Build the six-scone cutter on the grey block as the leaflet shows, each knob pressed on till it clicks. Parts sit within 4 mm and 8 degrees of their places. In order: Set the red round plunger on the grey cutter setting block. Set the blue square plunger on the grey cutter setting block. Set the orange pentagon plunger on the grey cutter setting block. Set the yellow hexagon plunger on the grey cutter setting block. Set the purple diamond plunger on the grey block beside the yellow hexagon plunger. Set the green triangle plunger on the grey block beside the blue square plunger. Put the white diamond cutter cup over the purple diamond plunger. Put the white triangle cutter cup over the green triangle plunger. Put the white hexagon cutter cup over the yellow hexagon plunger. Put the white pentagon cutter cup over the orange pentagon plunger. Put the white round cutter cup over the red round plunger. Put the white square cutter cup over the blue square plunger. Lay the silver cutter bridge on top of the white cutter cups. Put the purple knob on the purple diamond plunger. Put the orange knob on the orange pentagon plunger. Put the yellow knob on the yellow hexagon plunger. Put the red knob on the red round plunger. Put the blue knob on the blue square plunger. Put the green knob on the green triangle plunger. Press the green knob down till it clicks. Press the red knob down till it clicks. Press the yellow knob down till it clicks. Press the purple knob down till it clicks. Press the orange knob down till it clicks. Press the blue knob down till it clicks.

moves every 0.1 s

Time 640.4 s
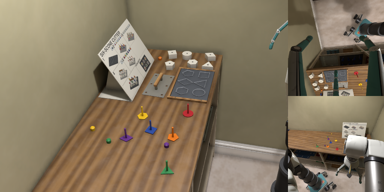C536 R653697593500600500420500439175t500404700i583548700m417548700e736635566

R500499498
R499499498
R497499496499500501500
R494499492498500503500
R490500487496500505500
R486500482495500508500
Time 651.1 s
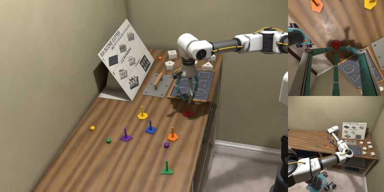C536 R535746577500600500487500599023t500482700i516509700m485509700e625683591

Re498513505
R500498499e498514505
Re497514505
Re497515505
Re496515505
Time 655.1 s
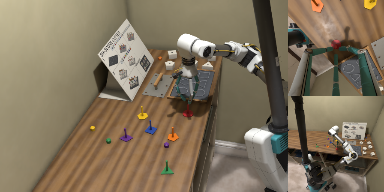C536 R535746577500600500487500599023t500482700i516509700m485509700e609712612

hold
hold
R499502498500493500500e503499501
R498505499500486500500e507495502
R499506499500481500500e510491502
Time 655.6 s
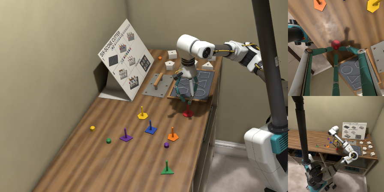C536 R535747577500600500477500597023t500482700i516509700m485509700e610711612

R499507499500480500500e509490501
R499513499500486500500e511492502
R499519499e512495503
R500519499e511496503
R500515499e509496502
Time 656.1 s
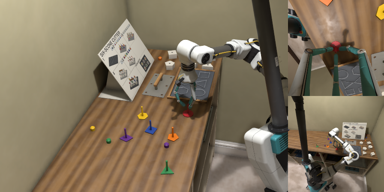C536 R534754577500600500462500592023t500482700i516509700m485509700e614707613

hold
hold
R500500499
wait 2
Rt500503500i497499500m503499500
Rt500505500i496497500m504497500
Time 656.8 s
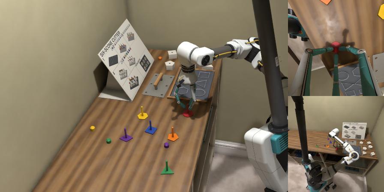C536 R534755577500600500462500592020t500484700i514509700m486508700e615706613

Rt500505500i496497500m504497500
Rt500505500i496497500m504497500
Rt500505500i495498500m505498500
Rt500505500i495498500m505498500
Rt500505500i495498500m505498500
Rt500502499i498499499m502499499
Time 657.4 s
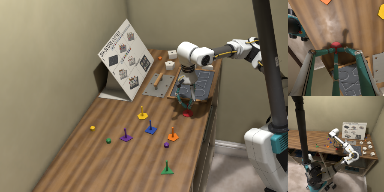C536 R534755577500600500462500593006t500491700i508505700m492505700e615706613

Rt500504498i494496497m506496497
hold
R500498499
R501490502500499500500i495497498m505497498e506490499
R504482508500498500500e512479497
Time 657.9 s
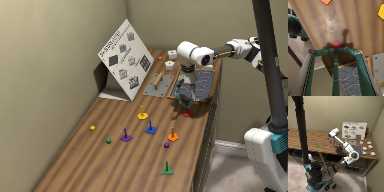C536 R535755577500600500462500592005t500492699i508504699m493504699e616705613

R512478523500495500500e526472498
R519480538500491500500e534480502
R524484550500489500500e540485504
R525487554500488500500e536494505
R525488553500488500500e533501506
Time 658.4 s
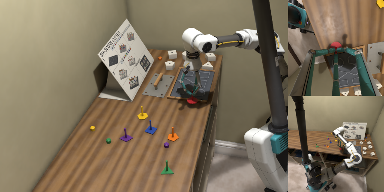C536 R542747595500600500450500587005t500492699i508504699m493504699e630695613

R525489550501489500500e531497503
R521496543501492500500e526498502
R517502534501495500500
R510507520
R505511509
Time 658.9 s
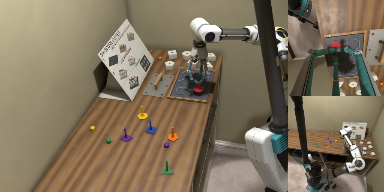C536 R552746613499600500440500580005t500492699i508504699m493504699e641695614

R500508502
hold
hold
R501505499499498500500
R502510501498496501500
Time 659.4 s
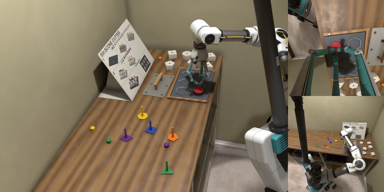C536 R552748614500600500440500580005t500492699i508504699m493504699e641697615

R502512501
R501509500m506498498
R499505499
R499504498
hold
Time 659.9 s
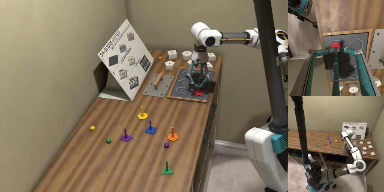C536 R552752615499600498438501578004t500492699i508504699m493504699e643700616

hold
R500501499
hold
hold
R500499499
hold
hold
hold
R500499499
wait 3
Rt500502500i496498499m503498499
R500500498t500501500i499500500m501499500
R500502498t500499500i501500500m499500500
Ri501501500m499501500
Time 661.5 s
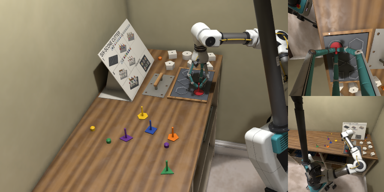C536 R552753615499600498438501578006t500491700i509505700m492505700e643700616

Rt500498500i502501500m498501500
Rt500497500i502501500m498502500
Rt500493500i505503500m495503500
Rt500493500i505503500m494503500
hold
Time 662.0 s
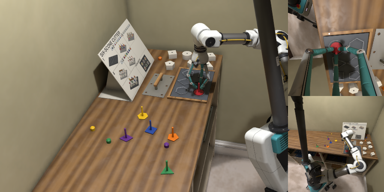C536 R552753615499600498438501578021t500483699i514508700m486508700e643700616

hold
R500496498
R500487499
R498475497
R489464492
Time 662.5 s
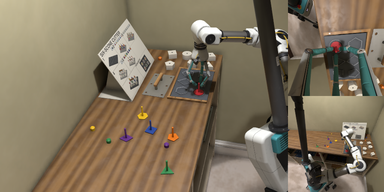C536 R552748615499600498438501578023t500482700i515509700m485509700e642699616

R478460484e475471487
R465468475e464468483
R455480467e456474482
R450492463e451486484
R449498462501500500500e450493484
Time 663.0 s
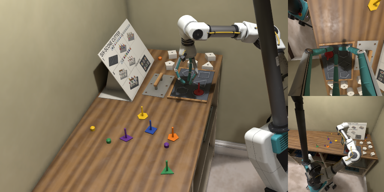C536 R534738602499600498438501578023t500482700i515509700m485509700e626687608

R451501461e451496483
R452502459e451497481
R454502457e452497479
R456502454500500500500e455499476
R458502453e455499474
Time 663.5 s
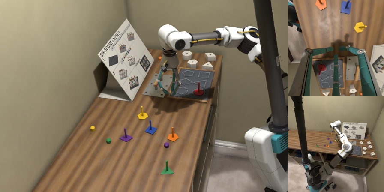C536 R513739584500600499438501578023t500482700i515509700m485509700e605684598

R460502451501500500500e458499471
R462501449e460499469
R464502447e462501468
R466503448e463502467
R469504450
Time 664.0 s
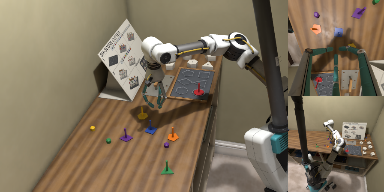C536 R497740561500600500438500578023t500482700i515509700m485509700e586683584

R474508458
R480512468
R489514481
R495512491
R499508497
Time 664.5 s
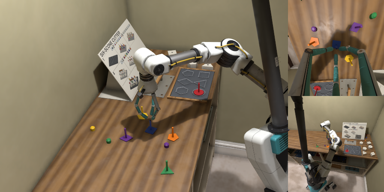C536 R490745551500600500438500578023t500482700i515509700m485509700e578686576

hold
hold
hold
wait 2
R501499500
hold
